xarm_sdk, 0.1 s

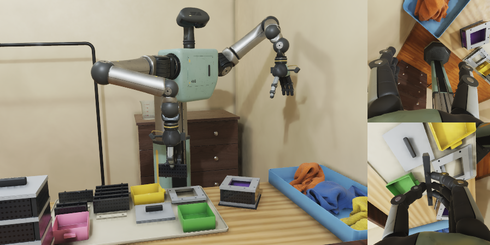R 350 -411 201, -3 3 -100, -61 79 4, 6, tips 0 -12 144, 23 12 146, 0 12 146, -23 12 146. L 482 201 446, 0 0 -100, 0 -100 0, 126, tips 0 76 145, 23 -74 147, 0 -74 147, -23 -74 147. Base. Camera 1373 -1315 607, -71 68 -17, 69 72 -3
right.set_servo_cartesian([349.7, -411.2, 200.7, 178.0, -0.3, -142.5])
right.set_gripper_position(44)
right.move_thumb(0.0, -12.4, 144.0)
right.move_index(23.0, 11.6, 146.1)
right.move_middle(0.0, 11.8, 145.9)
right.move_ring(-23.0, 11.7, 146.1)
left.set_servo_cartesian([481.9, 201.5, 446.0, -179.9, 0.1, 0.0])
left.set_gripper_position(850)
left.move_thumb(0.0, 75.7, 144.9)
left.move_index(23.0, -74.0, 146.6)
left.move_middle(0.0, -74.0, 146.6)
left.move_ring(-23.0, -74.0, 146.6)
base.move(0.0, 0.0, 0.0)

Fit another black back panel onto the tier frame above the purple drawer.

right.set_servo_cartesian([386.0, -371.4, 202.5, 177.7, -0.1, -144.7])
right.set_gripper_position(0)
right.move_thumb(0.0, 5.7, 135.0)
right.move_index(23.0, 0.8, 141.9)
right.move_middle(0.0, 1.8, 141.9)
right.move_ring(-23.0, 0.9, 142.0)
left.set_servo_cartesian([481.9, 201.8, 445.2, -180.0, 0.1, 0.0])
base.move(-0.1, -0.1, 0.0)
